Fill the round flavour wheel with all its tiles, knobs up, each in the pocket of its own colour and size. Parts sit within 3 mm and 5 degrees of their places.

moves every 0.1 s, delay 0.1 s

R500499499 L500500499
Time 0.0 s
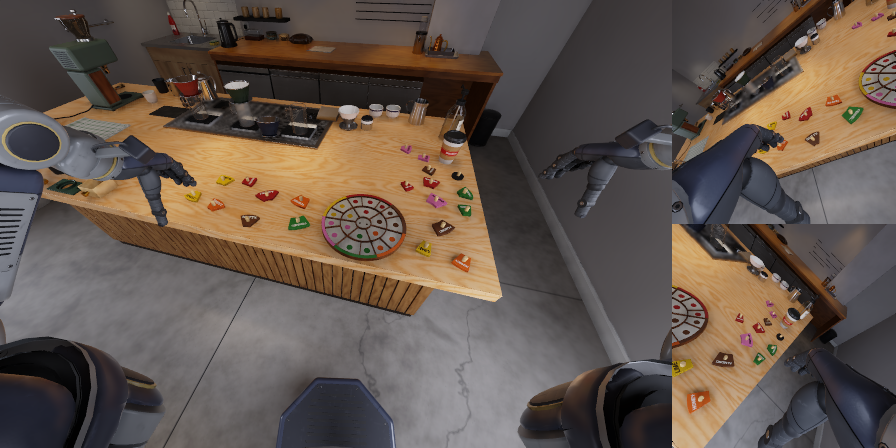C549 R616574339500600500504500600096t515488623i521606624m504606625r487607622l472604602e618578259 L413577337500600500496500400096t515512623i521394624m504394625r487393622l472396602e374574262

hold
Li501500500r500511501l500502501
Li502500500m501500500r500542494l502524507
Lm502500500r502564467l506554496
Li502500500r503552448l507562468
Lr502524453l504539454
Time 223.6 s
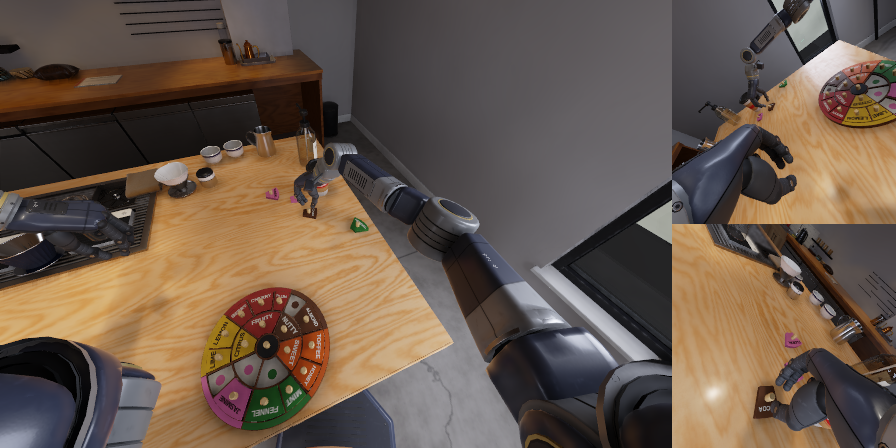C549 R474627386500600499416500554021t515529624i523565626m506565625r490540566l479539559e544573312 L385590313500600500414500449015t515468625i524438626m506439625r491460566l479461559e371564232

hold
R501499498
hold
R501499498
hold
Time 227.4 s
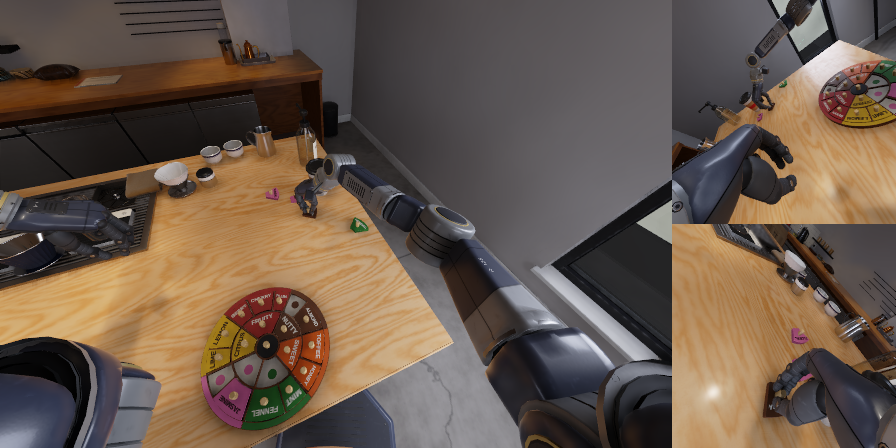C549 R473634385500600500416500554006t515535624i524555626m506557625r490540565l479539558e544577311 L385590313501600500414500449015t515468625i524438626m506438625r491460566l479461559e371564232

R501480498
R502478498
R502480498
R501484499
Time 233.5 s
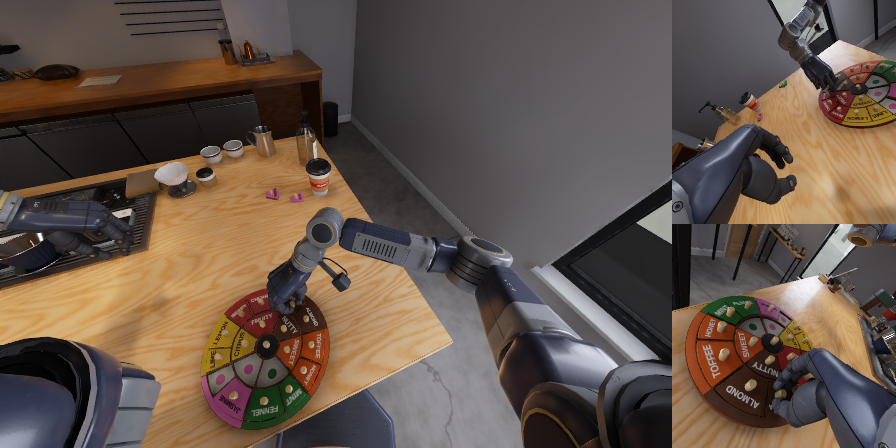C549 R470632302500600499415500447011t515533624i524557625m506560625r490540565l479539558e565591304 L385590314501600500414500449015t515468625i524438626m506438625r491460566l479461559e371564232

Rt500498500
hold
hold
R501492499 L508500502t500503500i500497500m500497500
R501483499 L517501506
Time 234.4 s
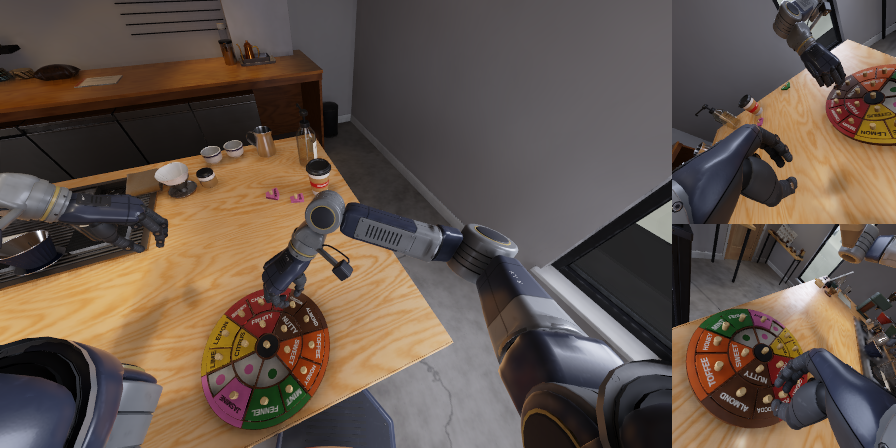C549 R470619303500600500415500448016t515531624i524562625m506561625r490540565l479539559e565586307 L401593321500600499415500447020t515471625i524436626m506436625r491460566l479461559e371565236

R533460509500520500500 L559513523501494500500e499501527
R546460513500528500500 L558515523501493500500e501500533
R552460514500532500500 L559518523501492500500e503500538
R552462514500532500500 L559520524501491500500e505499542
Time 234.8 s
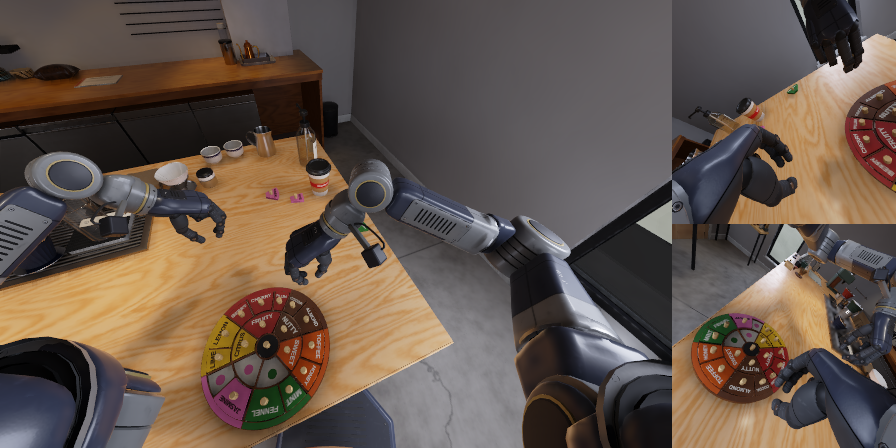C549 R486601307500600500402500480015t515532624i524562626m506561625r490540566l479539559e580578305 L426599331500600499421499439021t515471625i524435626m506436625r491460566l479461559e370565249

R551472514500532500500 L558521524501491500500e508498546
R551483515499532500500 L557522524501490500500e515498553
R551492515499532500500 L557523524501490500500e520501554
R551498515500532500500 L558522525501490500500e527503556
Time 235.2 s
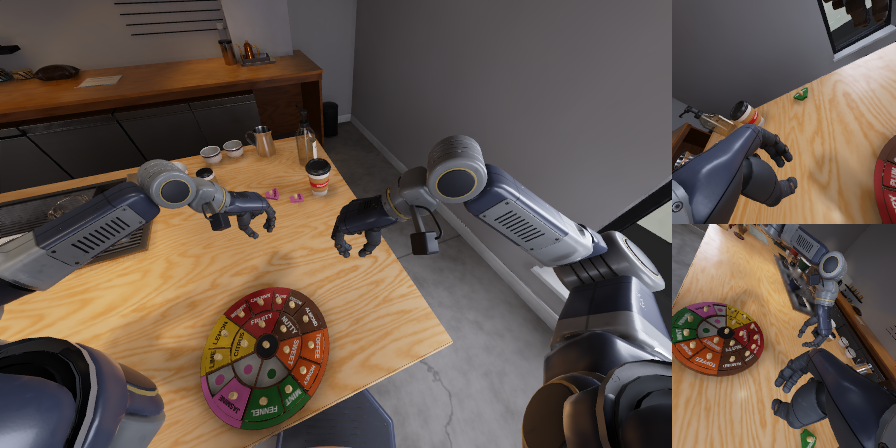C549 R509590314499600500405499530015t515532624i524562626m506561625r490540566l479539559e600573292 L452609342500600499430499428021t515471625i524435626m506436625r491460566l479461559e374564270

R551500514500532499500 L558522525501490500500e534505556
R551500514500532499500 L558521524501491500500e542508554
R551499515500532499500 L557519525501492500500e547510549
R551499515500532500500 L556517525501492500500e550509543
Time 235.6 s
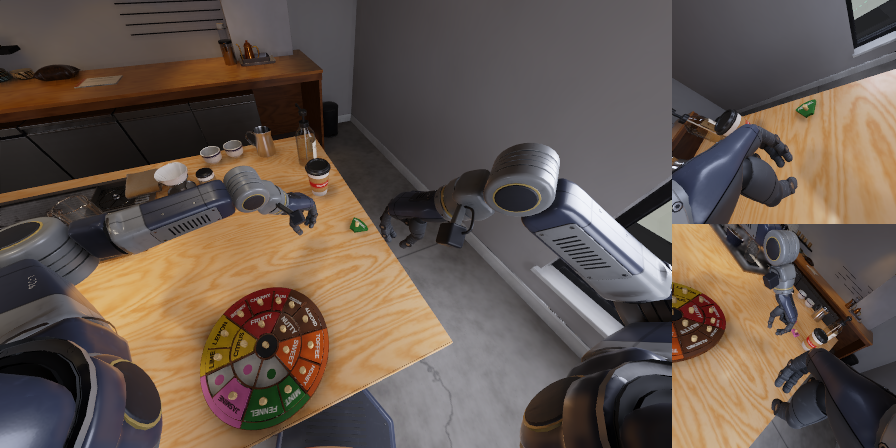C549 R532590321500600500431500572015t515532624i524562626m506561625r490540566l479539559e613574275 L478619353500600499440499420021t515471625i524435626m506436625r491460566l479461559e389566294

R550500514500532500500 L556515525501493500500e555509538
R550500514500532499500 L556513524501494500500e557507532
R549500514500532499500 L552510523501495500500e555505525
R545499513500530499500 L544507520501496500500e549503518
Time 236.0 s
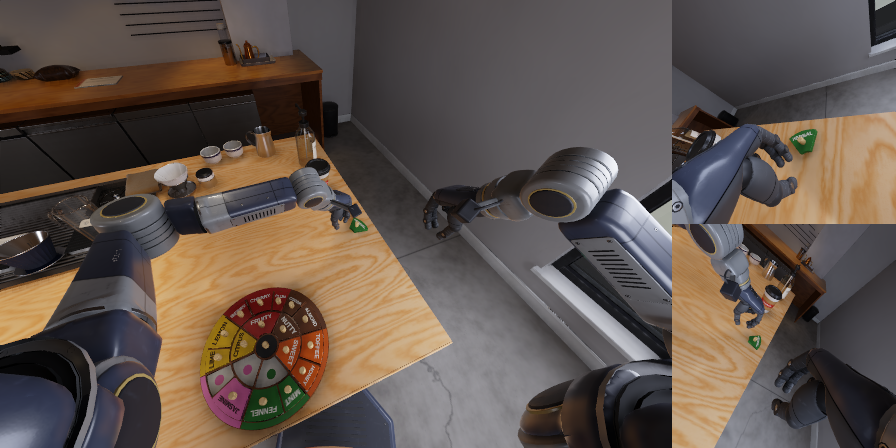C549 R555591328500600500474500597015t515532624i524562626m506561625r490540566l479539559e618573261 L503625363500600499448499414021t515471625i524435626m506436625r491460566l479461559e412569311

R531499509500521499500 L530504514
R517499505500512499500 L516501508
R505499501500505499500 L505500504
hold
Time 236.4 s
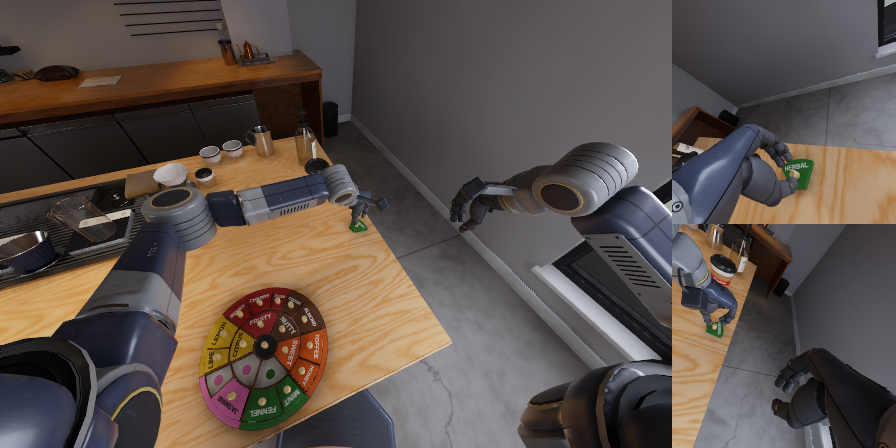C549 R567590332500600500502500600015t515532624i524562626m506561625r490540566l479539559e620571257 L515627369500600500450500413021t515471625i524435626m506436625r491460566l479461559e428570316

R498499499
L499499499500499500500
L499500499
hold
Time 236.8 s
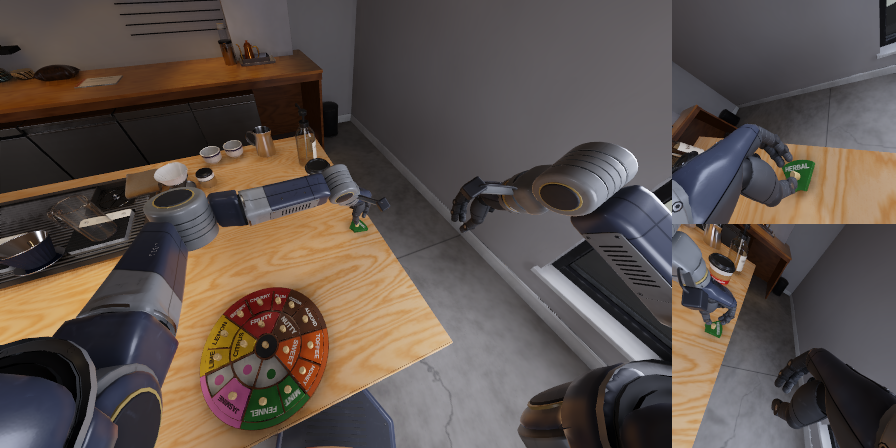C549 R567590332500600500502500600015t515532624i524562626m506561625r490540566l479539559e620571257 L515627369500600500451500413021t515471625i524435626m506436625r491460566l479461559e429570316

hold
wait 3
R497499498 L497499499
hold
hold
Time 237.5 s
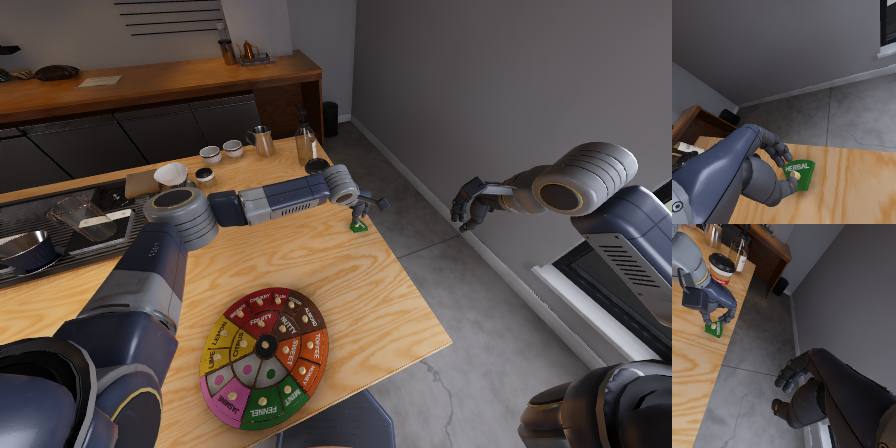C549 R567590332500600500502500600015t515532624i524562626m506561625r490540566l479539559e620571257 L515627369500600500451500413021t515471625i524435626m506436625r491460566l479461559e428570316

R498499499
hold
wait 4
L498501499
L498504500
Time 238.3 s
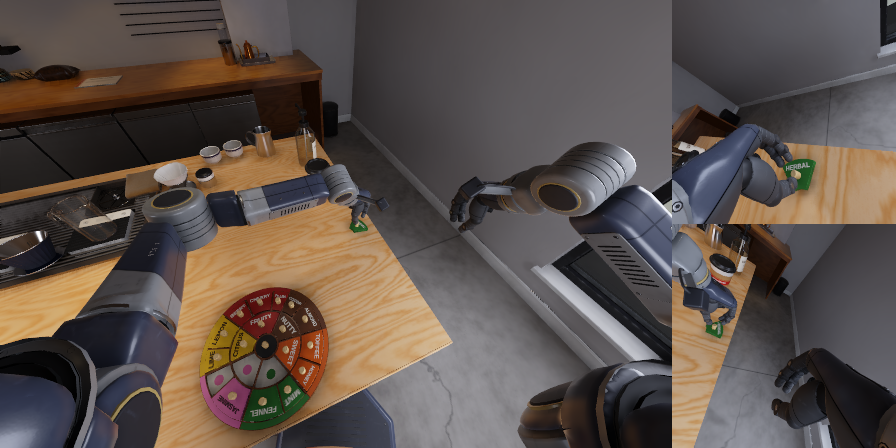C549 R567590332500600500502500600015t515532624i524562626m506561625r490540566l479539559e620571258 L515627369500600500451500413021t515471625i524435626m506436625r491460566l479461559e428570316

L498508500
L498511499
L498511499
L499510499
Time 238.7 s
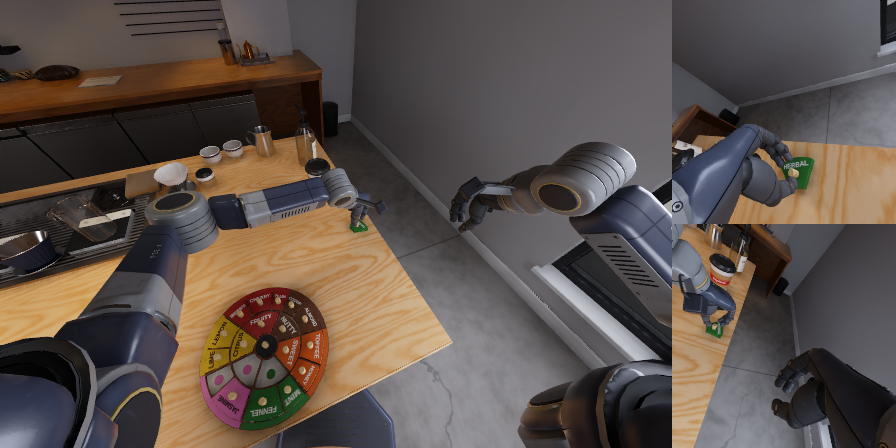C549 R567590332500600500502500600015t515532624i524562626m506561625r490540566l479539559e620571258 L514631369500600500451500413021t515471625i524435626m506436625r491460566l479461559e428572315

L499507499
L499504499
hold
hold
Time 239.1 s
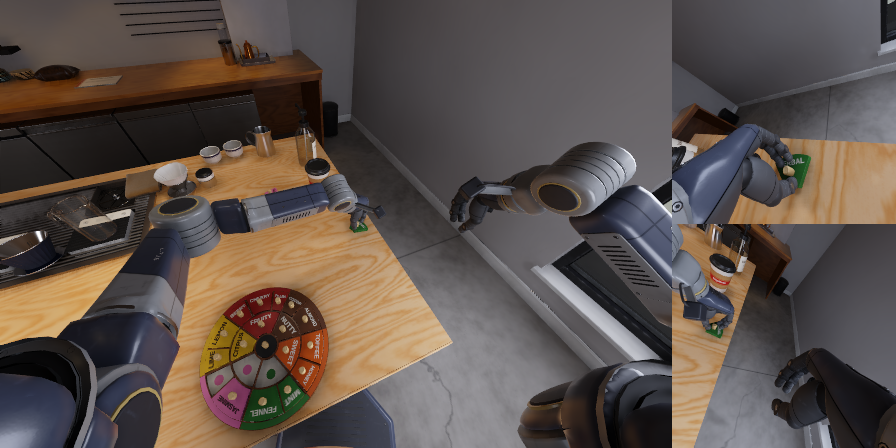C549 R567590332500600500502500600015t515532624i524562626m506561625r490540566l479539559e620571258 L514634370500600500451500413021t515471625i524435626m506436625r491460566l479461559e429574315

hold
Lt500494500i500506500m500505500
hold
Lt500494500i500506500m500505500
Lt500495500i500506500m500505500
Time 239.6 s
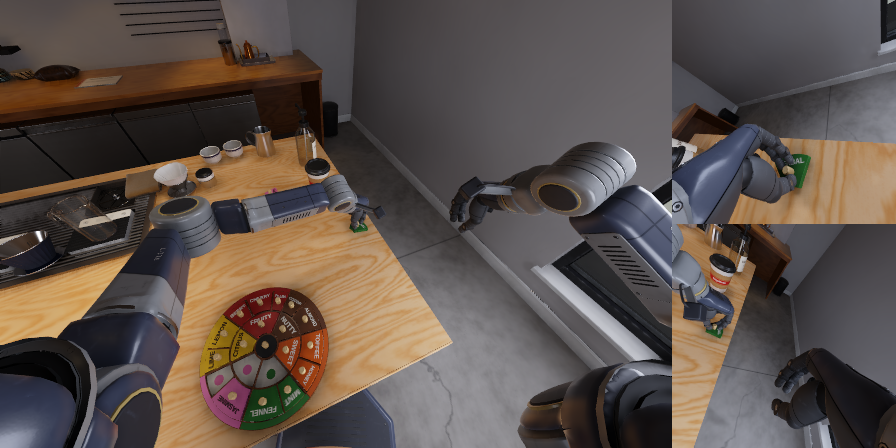C549 R567590332500600500502500600015t515532624i524562626m506561625r490540566l479539559e620571258 L514634370500600500451500413011t515467625i524440626m506440625r491460566l479461559e429574315

Lt500495500i500506500m500505500
Lt500497500i500507500m500505500
L499500499t500498499i500501499m500501499
Lm500500499r499500499l500500499
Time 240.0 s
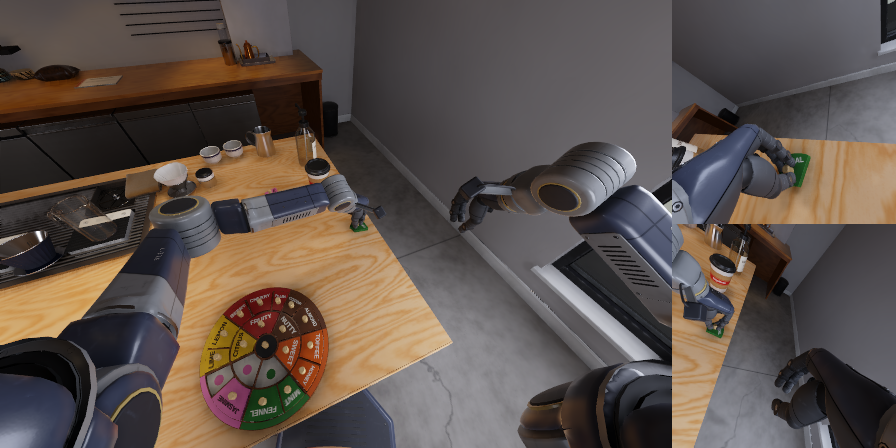C549 R567590332500600500502500600015t515532624i524562626m506561625r490540566l479539559e620571258 L514634370500600500451500413005t515464625i524445627m506443626r491460566l479461559e429574315

L499498499
L499495499e500495501
L499490499e498492501
L499484498e499491502
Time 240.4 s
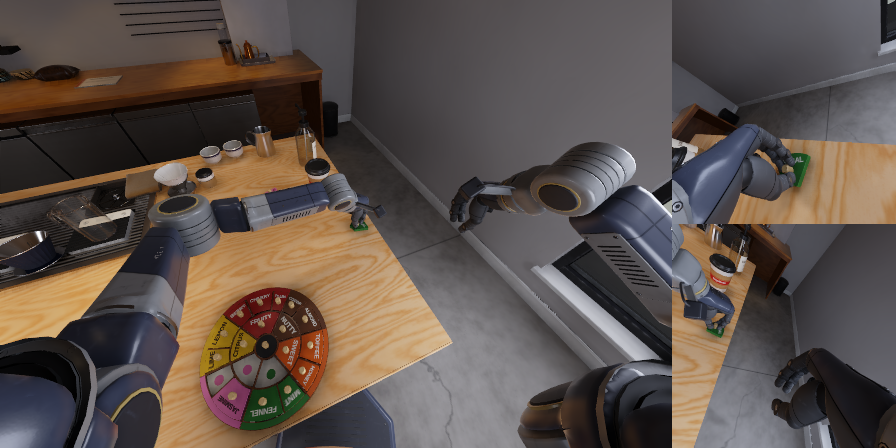C549 R567590332500600500502500600015t515532624i524562626m506561625r490540566l479539559e620571258 L514633370500600500451500413006t515464624i524444625m506442626r490460565l478461559e429573315

L499479498
L499478499
L499482499
L499488499
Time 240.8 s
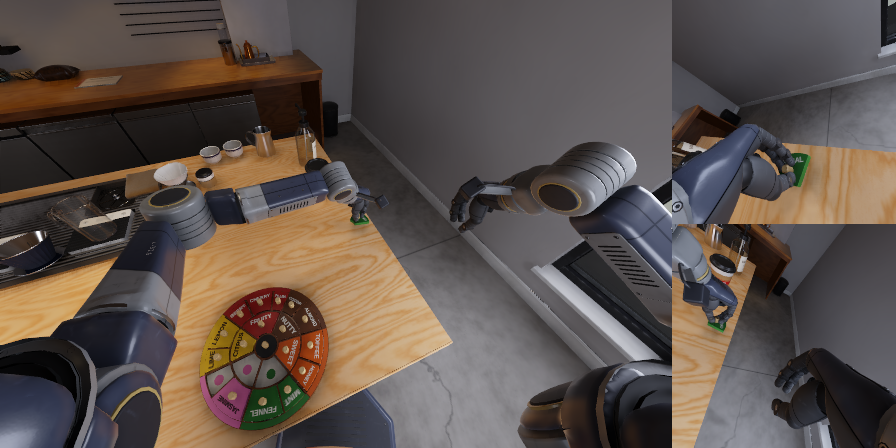C549 R567590332500600500502500600015t515532624i524562626m506561625r490540566l479539559e620571258 L514624370500600500451500413006t515464624i524444625m506442626r490460565l478461559e428569316

L499493499
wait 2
L499499499
hold
L497499495500503500500
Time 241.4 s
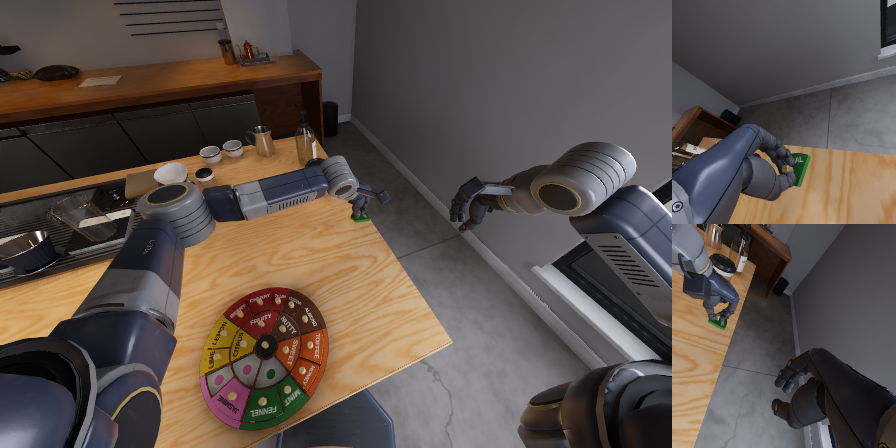C549 R567590332500600500502500600015t515532624i524562626m506561625r490540566l479539559e620571258 L514622370500600500451500413006t515464624i524444625m506442626r490460565l478461559e428568316

L493498489500507500500
L487498477500514499500e476501493
L479498462500522499500e463502487
L474499451500527500500e456504481
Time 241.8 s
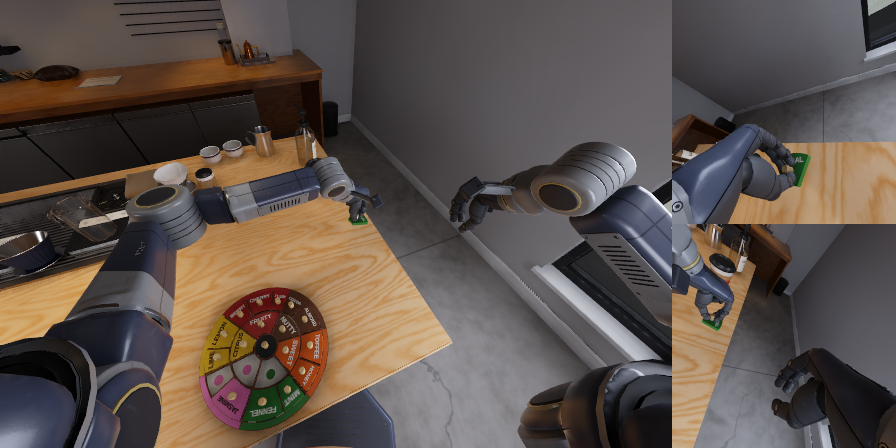C549 R566590332500600500502500600015t515532624i524562626m506561625r490540566l479539559e620571257 L511622364500600500441500419006t515464624i524444625m506442626r490460565l478461559e421568314

L471500446500528500500e456506477
L471500444500528500500e458506474
L471500443499528500500e462506472
L471500443499529500500e465505470
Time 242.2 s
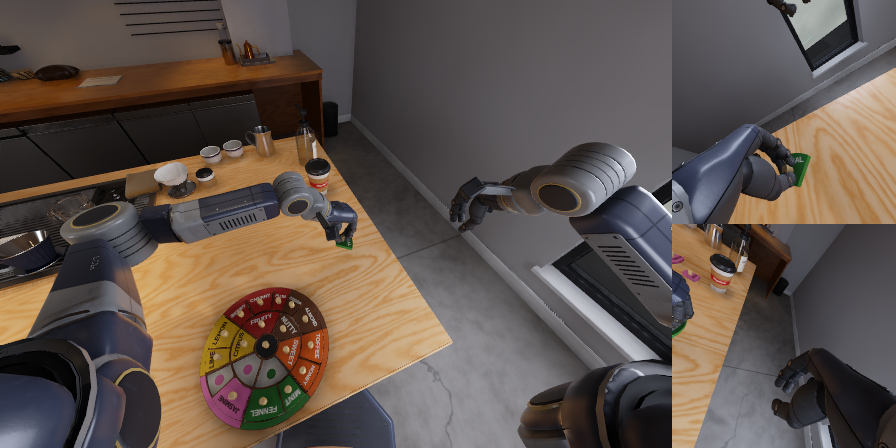C549 R567590332500600500502500600015t515532624i524562626m506561625r490540566l479539559e620571258 L500621342500600501414501450006t515464624i524444625m506442626r490460565l478461559e402570305

L471500443499529500500
L470500443499528501500
L470500442499528501500e476505469
L471500442499529500500e479503469
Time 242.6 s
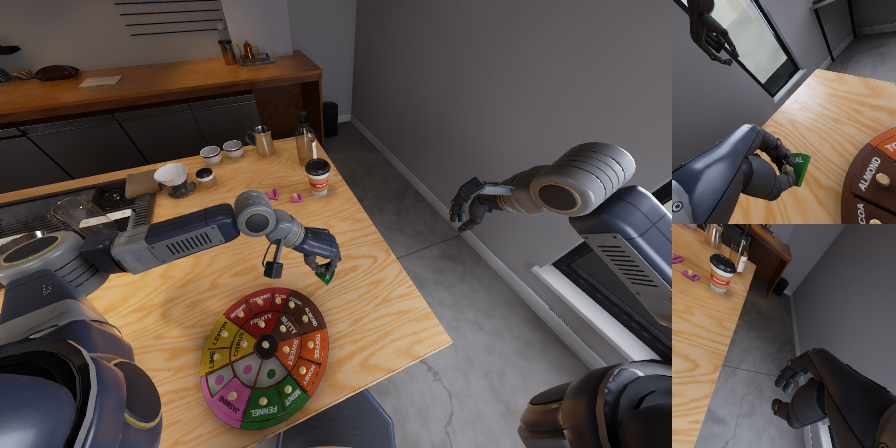C549 R567590332500600500502500600015t515532624i524562626m506561625r490540566l479539559e620571258 L487621318500600501400500490006t515464624i524444625m506442626r490460565l478461559e388573291

L471500443499529500500e482504469
L471501443499529501500e484502471
L471502443499528501500e485499471
L471503446499528501500e488497474
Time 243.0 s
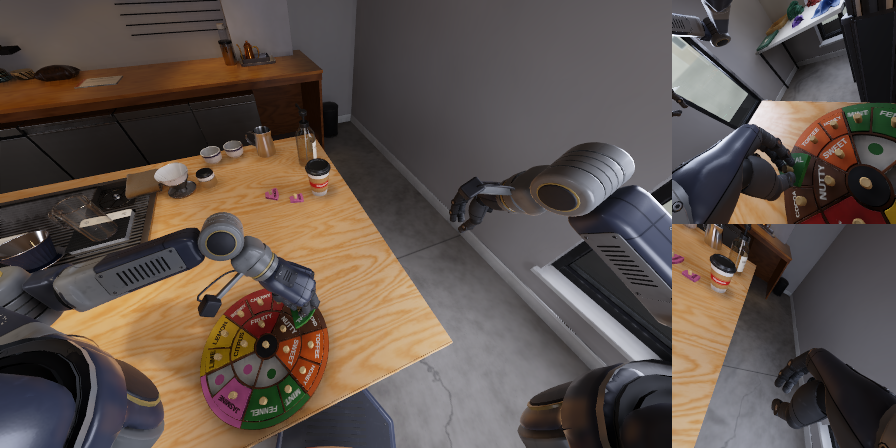C549 R567590332500600500502500600015t515532624i524562626m506561625r490540566l479539559e620571258 L474622293500600501406500534006t515464624i524444625m506442626r490460565l478461559e379574276

L474505450499529501500e491497480
L479506461499524500500e496497487
L487504475499516500500
L493502487499509501500
